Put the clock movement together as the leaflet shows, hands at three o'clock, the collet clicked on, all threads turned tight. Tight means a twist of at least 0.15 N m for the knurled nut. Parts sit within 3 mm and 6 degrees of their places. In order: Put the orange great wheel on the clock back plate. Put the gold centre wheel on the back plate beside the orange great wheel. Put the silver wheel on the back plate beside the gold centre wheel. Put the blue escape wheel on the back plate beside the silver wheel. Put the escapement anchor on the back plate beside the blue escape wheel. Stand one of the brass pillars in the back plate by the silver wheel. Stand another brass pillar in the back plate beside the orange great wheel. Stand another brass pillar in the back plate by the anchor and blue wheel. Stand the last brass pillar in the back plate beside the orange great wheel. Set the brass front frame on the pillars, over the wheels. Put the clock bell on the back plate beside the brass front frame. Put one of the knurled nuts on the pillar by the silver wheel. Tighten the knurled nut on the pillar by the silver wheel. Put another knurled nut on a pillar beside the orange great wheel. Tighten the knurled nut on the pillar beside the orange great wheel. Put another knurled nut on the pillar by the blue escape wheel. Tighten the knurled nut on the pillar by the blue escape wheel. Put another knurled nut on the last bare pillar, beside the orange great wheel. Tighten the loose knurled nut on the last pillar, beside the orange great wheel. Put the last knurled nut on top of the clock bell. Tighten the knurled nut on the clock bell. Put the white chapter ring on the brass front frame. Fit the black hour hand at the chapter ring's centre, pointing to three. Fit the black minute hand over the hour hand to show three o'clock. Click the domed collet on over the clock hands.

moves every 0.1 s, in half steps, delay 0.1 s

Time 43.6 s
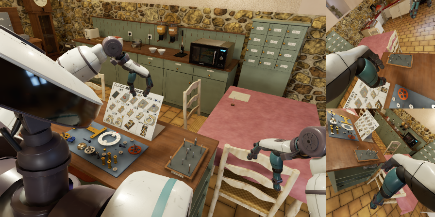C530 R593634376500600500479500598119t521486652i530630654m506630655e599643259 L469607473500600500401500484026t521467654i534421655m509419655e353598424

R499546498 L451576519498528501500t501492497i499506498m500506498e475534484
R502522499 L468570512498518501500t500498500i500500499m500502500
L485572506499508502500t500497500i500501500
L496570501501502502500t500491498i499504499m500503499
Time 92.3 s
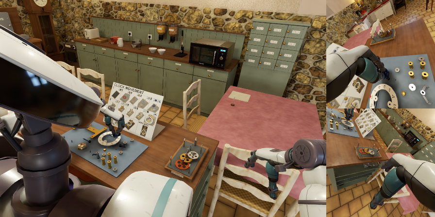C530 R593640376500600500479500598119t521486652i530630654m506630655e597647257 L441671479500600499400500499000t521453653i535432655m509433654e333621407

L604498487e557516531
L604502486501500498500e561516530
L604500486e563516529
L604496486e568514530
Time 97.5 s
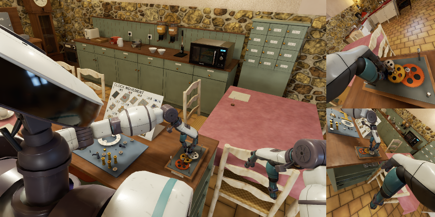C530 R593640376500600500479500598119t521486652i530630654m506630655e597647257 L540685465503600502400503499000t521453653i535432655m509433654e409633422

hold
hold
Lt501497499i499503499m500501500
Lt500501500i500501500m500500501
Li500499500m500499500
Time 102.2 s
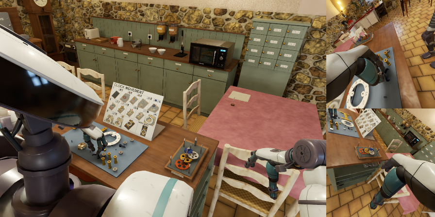C530 R593640376500600500479500598119t521486652i530630654m506630655e597647257 L412685457500600500402500521015t521460653i534424654m509424654e310615388

hold
hold
L502506501
L502510501
L500518500
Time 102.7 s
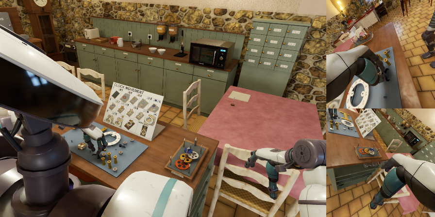C530 R593640376500600500479500598119t521486652i530630654m506630655e597647257 L412686457500600500402500521015t521460653i534424654m509424654e311615388

L499522498
L499520498
L500512500
hold
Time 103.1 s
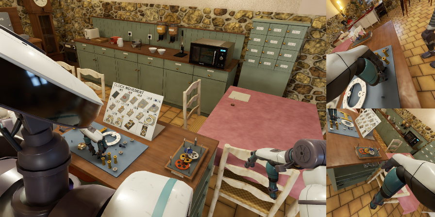C530 R593640376500600500479500598119t521486652i530630654m506630655e597647257 L412690457500600500402500521015t521460653i534424654m509424654e311617388

L500502500
Lt500499500i500501500m500502500
Lt500495500i500505500m500505500
hold
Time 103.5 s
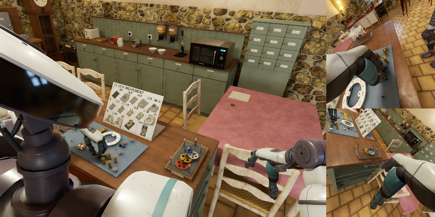C530 R593640376500600500479500598119t521486652i530630654m506630655e597647257 L412690457500600500402500521013t521459653i534425655m509426654e311617388

Lt500495500i500505500m500505500
Lt500496500i500505500m500505500
Lt500496500i500505500m500505500
Lt500501500i499500500m500505500
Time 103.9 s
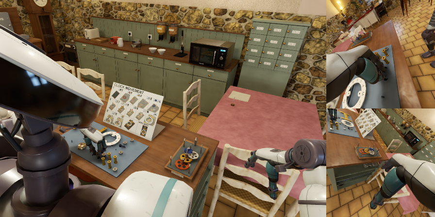C530 R593640376500600500479500598119t521486652i530630654m506630655e597647257 L412690457500600500402500521004t521455654i534430655m509431655e311617388

Lt500497499i499501499m500501499
Lt501493497i499502498m500501498
Lt500494498i500502499m500499499
hold
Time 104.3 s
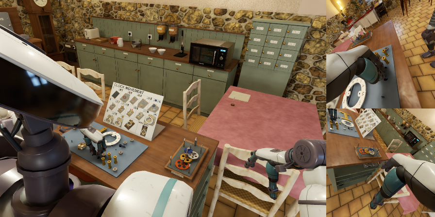C530 R593640376500600500479500598119t521486652i530630654m506630655e597647257 L412690457500600500402500521002t521454653i534430654m509432654e311617388

L500494500t500497499m500501499
L500486500m500502499
L500466500
L502450499
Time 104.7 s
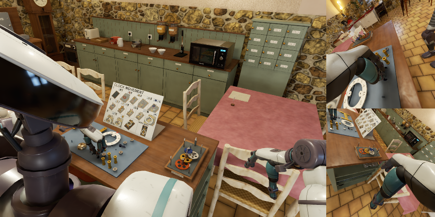C530 R593640376500600500479500598119t521486652i530630654m506630655e597647257 L412688457500600500402500521003t521454653i534430654m509431654e311616388

L515434502
L532430504
L562440509e530496536
L585458511498498501500
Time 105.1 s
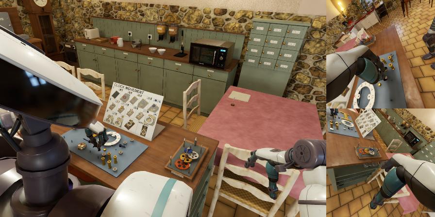C530 R593640376500600500479500598119t521486652i530630654m506630655e597647257 L419673458500600500402500521003t521454653i534430654m509432654e313613392

L599478514
L603494515
L605498514499500498500
L604498512t501496499i499503499
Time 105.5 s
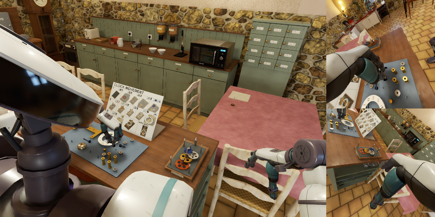C530 R593640376500600500479500598119t521486652i530630654m506630655e597647257 L441670461500600499402500520003t521454653i534430654m509432654e327619403

L602500513501498498500t501495499e572518545
L604500512m500502499e574514545
L605498514e579514542
L604500512e582516539
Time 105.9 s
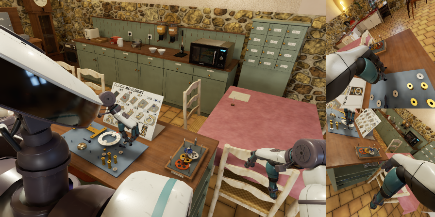C530 R593640376500600500479500598119t521486652i530630654m506630655e597647257 L463671463500600499402501520002t521454653i533430654m509432654e344623413

L602498513499498498500e582512537
L602502513
L603500515
L604498512501500498500
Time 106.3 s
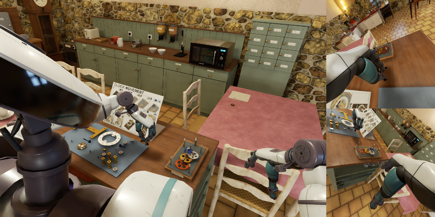C530 R593640376500600500479500598119t521486652i530630654m506630655e597647257 L482671466501600498402501519002t521454653i533430654m509432654e358625419

L604500512
L602500513501498498500e588498523
L602500513e590494520
L603498515e595494515
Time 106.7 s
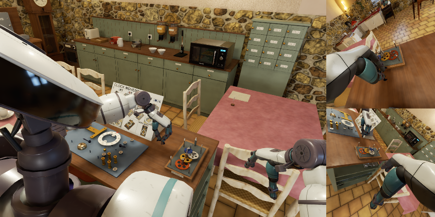C530 R593640376500600500479500598119t521486652i530630654m506630655e597647257 L507670469502600497402502518002t521454653i533430654m509432654e384626425

L602500513501500498500e598496510
L602500513e599492507
L604502512501498498500e600490503
L602502513e601486499
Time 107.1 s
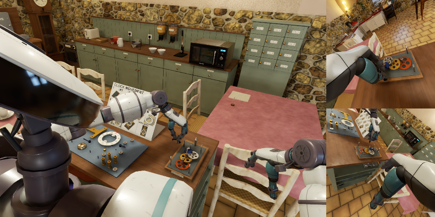C530 R593640376500600500479500598119t521486652i530630654m506630655e597647257 L530671471503600497402503518002t521454653i533430654m509432654e406624427

L588502512
L568506509
L541514506
L516516504
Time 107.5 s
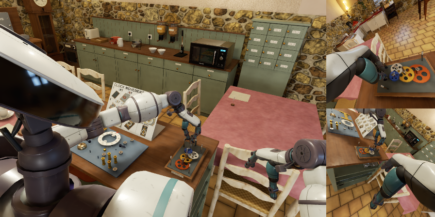C530 R593641376500600500479500598119t521486652i530630654m506630655e597647257 L544672473503600497402503518002t521454653i533430654m509432654e421622426

hold
L498502501
hold
hold
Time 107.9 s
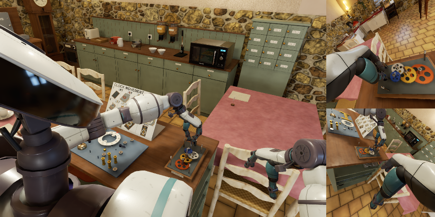C530 R593640376500600500479500598119t521486652i530630654m506630655e597647257 L545673473503600498402504517002t521454653i533430654m509432654e423622425

hold
hold
hold
L500500500498496501500
L500500500499492502500
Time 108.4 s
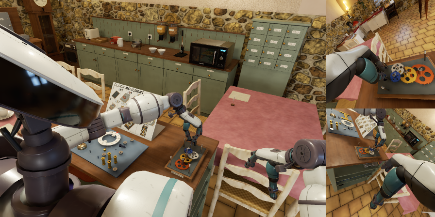C530 R593640376500600500479500598119t521486652i530630654m506630655e597647257 L545673473503600498402504517002t521454653i533430654m509432654e423622425

L502502499499490504500
L502504499499490504500
L500508500
L500510500
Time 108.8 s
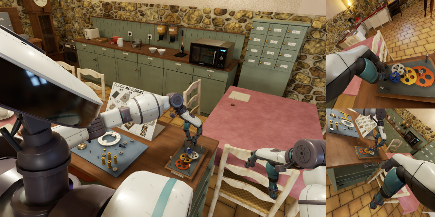C530 R593640376500600500479500598119t521486652i530630654m506630655e597647257 L545674473501600497401501511002t521454653i533430654m509432654e423622425

L500510500
L500510500
hold
hold
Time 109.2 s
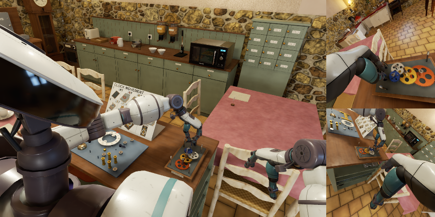C530 R593640376500600500479500598119t521486652i530630654m506630655e597647257 L545676473501600497401501510002t521454653i533430654m509432654e423623425

hold
L500500500
hold
hold
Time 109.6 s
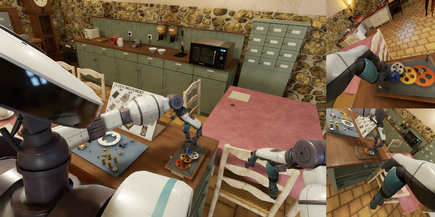C530 R593640376500600500479500598119t521486652i530630654m506630655e597647257 L545676473501600497401501510002t521454653i533430654m509432654e423623425

L500502500500498500500
L499504498500496500500
L498510499
L498516501
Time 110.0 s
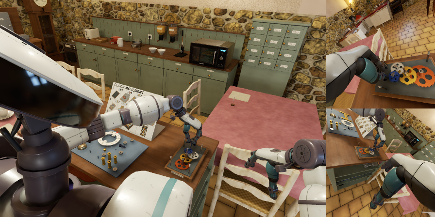C530 R593640376500600500479500598119t521486652i530630654m506630655e597647257 L545677473501600497400501509002t521454653i533430654m509432654e422624425

L500524500
L500528500
L500528500
L500524500
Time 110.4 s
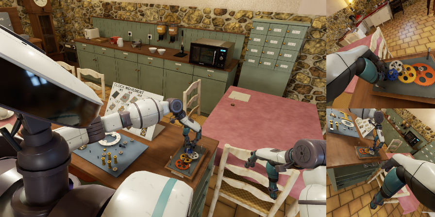C530 R593640376500600500479500598119t521486652i530630654m506630655e597647257 L545683473501600497400501509002t521454653i533430654m509432654e423627423

L500518500
L500512500
hold
hold
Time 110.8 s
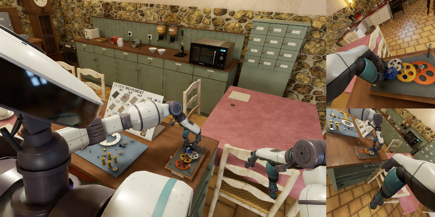C530 R593640376500600500479500598119t521486652i530630654m506630655e597647257 L545685473501600497400501509002t521454653i533430654m509432654e423628423

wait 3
Lt501497500i500501500m500501500
Lt500501500i500501500m500500501
Li500499500m500499500
hold
Lt500501500i500498500m500498500
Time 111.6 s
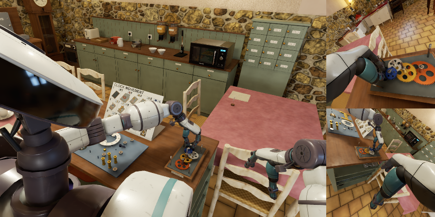C530 R593640376500600500479500598119t521486652i530630654m506630655e597647257 L545685473501600497400501509004t521455653i534430655m509431654e423628423

Lt500502500i500498500m500498500
Lt500505500i500495500m500495500
Lt500506500i500495500
Lt500506500i500495500
hold
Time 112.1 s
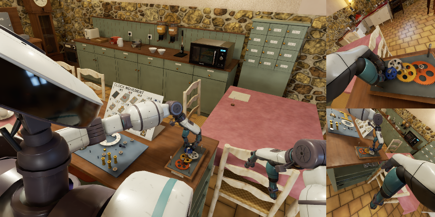C530 R593640376500600500479500598119t521486652i530630654m506630655e597647257 L545686473501600497400501509014t521460653i534424654m509426654e423628423

L500494500
L500482500i499500500e496486507
L498470501i500499500m500497500
L492464500
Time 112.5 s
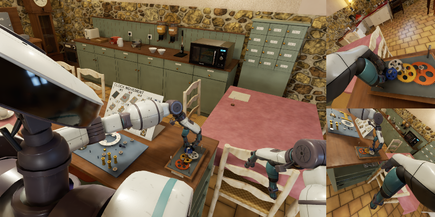C530 R593640376500600500479500598119t521486652i530630654m506630655e597647257 L545682473501600497400501509017t521462653i533423654m509425654e422626424

L473472492
L443486488500498500500
L417498482
L399500479500498500500e389514502
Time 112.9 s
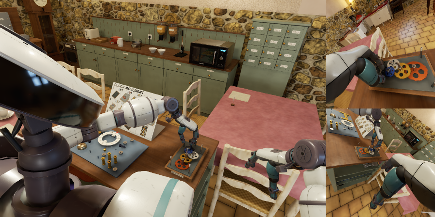C530 R593641376500600500479500598119t521486652i530630654m506630655e596647257 L534679471501600498400501508019t521462653i534422654m509423654e409627425

L395498478498496501500e384508499
L395500476498496501500e388506492
L396502475e391508487
L397500477499498502500
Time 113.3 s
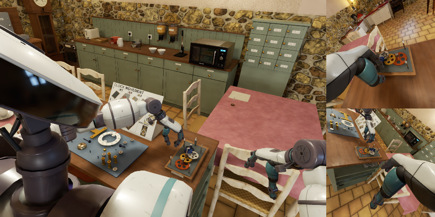C530 R593640376500600500479500598119t521486652i530630654m506630655e596647257 L512678466501600498400501505019t521462653i534422654m509423654e384628424

L397502477499498502500
L397500477498498501500
L395500476498498501500
L395502476499496502500e399488468
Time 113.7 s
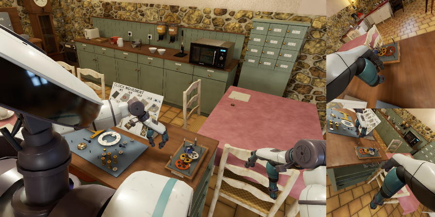C530 R593640376500600500479500598119t521486652i530630654m506630655e596647257 L490678461500600499400500503019t521462653i534422654m509423654e362629418

L395500478e402482465
L397500477498498501500e405482461
L396500475500498500500
L395502476501498502500
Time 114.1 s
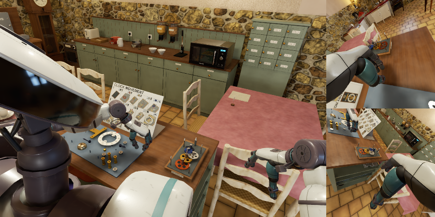C530 R593640376500600500479500598119t521486652i530630654m506630655e596647257 L468678456500600500400500501019t521462653i534422654m509423654e341625410

L395502476499496502500
L397500477
L406512479498498501500
L421528483500498500500
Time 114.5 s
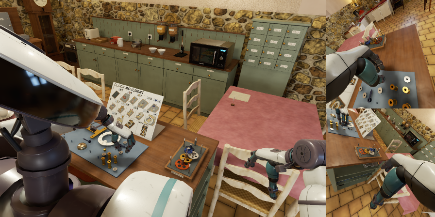C530 R593640376500600500479500598119t521486652i530630654m506630655e596647257 L446679451499600500400499499019t521462653i534422654m509423654e323620399

L445534487
L472528495
L494518500
hold
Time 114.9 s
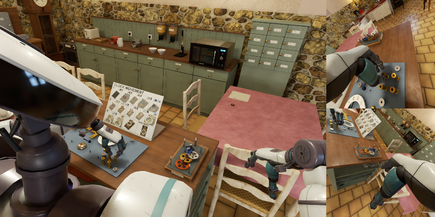C530 R593640376500600500479500598119t521486652i530630654m506630655e597647257 L438685449500600500400500498019t521462653i534422654m509423654e317620394

L500502500
hold
hold
hold
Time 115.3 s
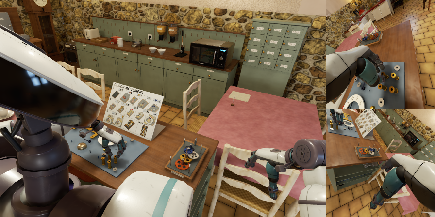C530 R593640376500600500479500598119t521486652i530630654m506630655e597647257 L438685449499600500400499498019t521462653i534422654m509423654e318620394

hold
L501504502
L501508502e501496502
L500516500
L500518500
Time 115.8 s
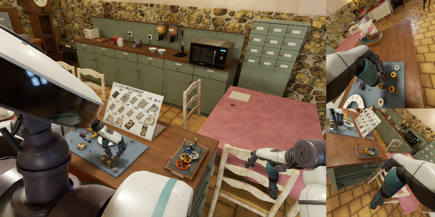C530 R593640376500600500479500598119t521486652i530630654m506630655e597647257 L438686450499600500400499498019t521462653i534422654m509423654e318619394

L499518498
L500510500
hold
hold
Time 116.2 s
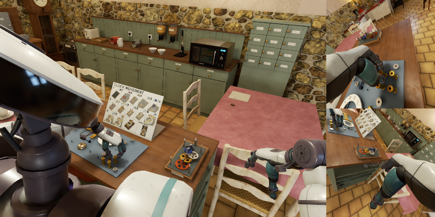C530 R593640376500600500479500598119t521486652i530630654m506630655e597647257 L438689449499600500400499498019t521462653i534422654m509423654e318620394

Lt500499500i500501500m500501500
L500502500t500496500i500504500m500504500
hold
Lt500496500i500505500m500505500
Lt500496500i500505500m500505500
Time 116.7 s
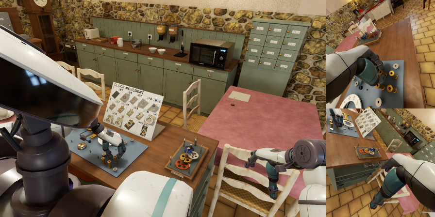C530 R593640376500600500479500598119t521486652i530630654m506630655e597647257 L438690449499600500400499498012t521458653i534425655m509426654e318621394

Li500505500m500505500
Lt500501500i500505500m500499500
Lt500498499i500501499m500501499
L500500500t501494498i499501499m500502499
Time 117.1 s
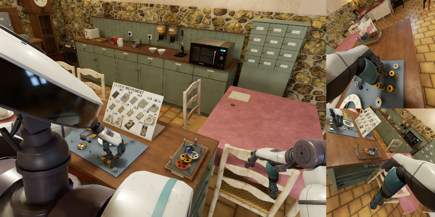C530 R593640376500600500479500598119t521486652i530630654m506630655e597647257 L438689449499600500400499498008t521458653i534430655m509429655e318621394

Lt501495499i500499499
L500498500i500501499
L500494500
L500486500t500497499i499502500
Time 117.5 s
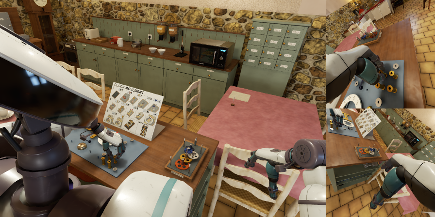C530 R593640376500600500479500598119t521486652i530630654m506630655e597647257 L438689449499600500400499498007t522456653i534429654m509429655e318620394

L500468500
L504450501
L522434505
L543430505
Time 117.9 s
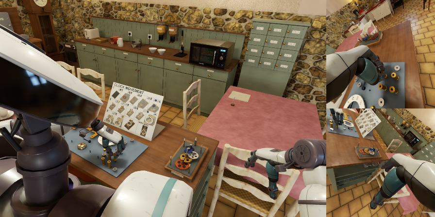C530 R593640376500600500479500598119t521486652i530630654m506630655e597647257 L439681450499600500400499498007t522457653i533429655m509429655e318618395

L567430510
L582438512e557500553
L593450515e569502559
L597464514
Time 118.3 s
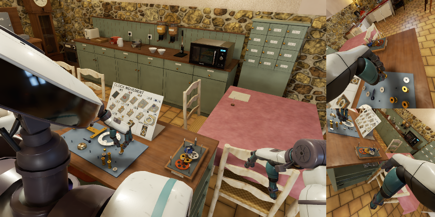C530 R593640376500600500479500598119t521486652i530630654m506630655e597647257 L454667452499600500400499498007t522457653i533429655m509429655e330618406

L601480515499500498500
L603492515
L603500517
L603500515t499496499
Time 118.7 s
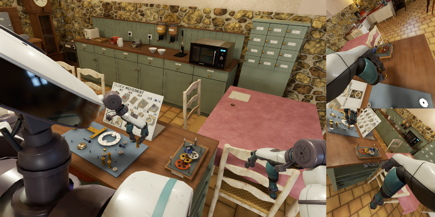C530 R593640376500600500479500598119t521486652i530630654m506630655e597647257 L475664455500600499400500498007t522457653i533429655m509429655e349622416

L603500515e590506537
L603498515t499495499i500502499m499503499e591502532
L601498515501500498500e592502528
L603502515
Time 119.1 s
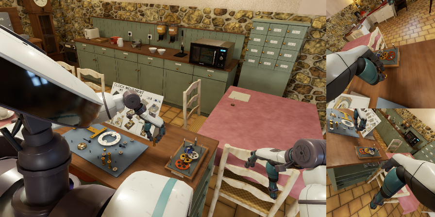C530 R593640376500600500479500598119t521486652i530630654m506630655e597646257 L497664458500600498400500499007t521456653i533429654m509429655e370623423

L603502515t500496499
L603500515
L601498515501500498500
L601500515e598492510
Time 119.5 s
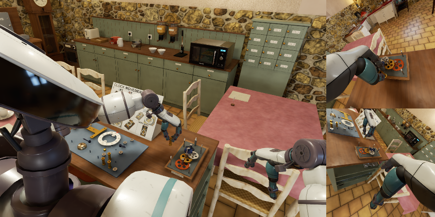C530 R593640376500600500479500598119t521486652i530630654m506630655e597646257 L519664461500600498400500499006t521456653i534429654m508429655e391624427

L603502515e601488507
L603500517e604486502
L603502515e604488496
L599500516501500498500e603486492
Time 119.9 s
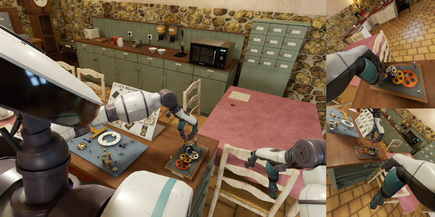C530 R593640376500600500479500598119t521486652i530630654m506630655e597646257 L542664464500600497400500499006t521456653i534429654m508429655e414620427

L586504515e592486489
L569508511
L541512508
L516516504
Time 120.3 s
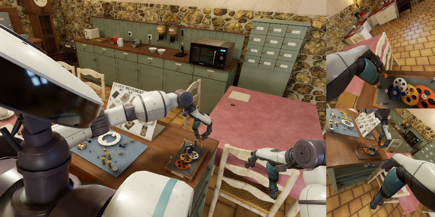C530 R593640376500600500479500598119t521486652i530630654m506630655e597646257 L559665466501600497400501499006t521456653i534429654m508429655e431618424

L499514502
hold
hold
hold
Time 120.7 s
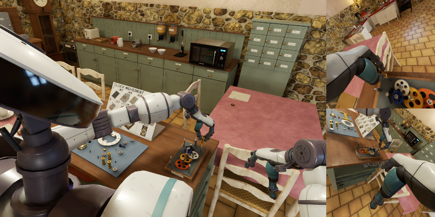C530 R593640376500600500479500598119t521486652i530630654m506630655e596647257 L559667467501600498400501499007t521456653i534429654m508429655e431619424

hold
hold
L500502500
L500504500501500498500
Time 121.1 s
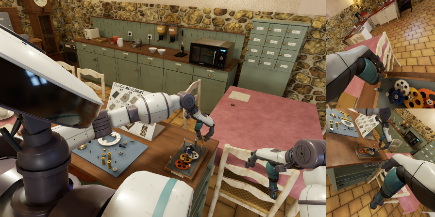C530 R593640376500600500479500598119t521486652i530630654m506630655e596647257 L560667467501600498400501499007t521456653i534429654m508429655e431619424

L499506498
L499508498
L500510500
L500510500
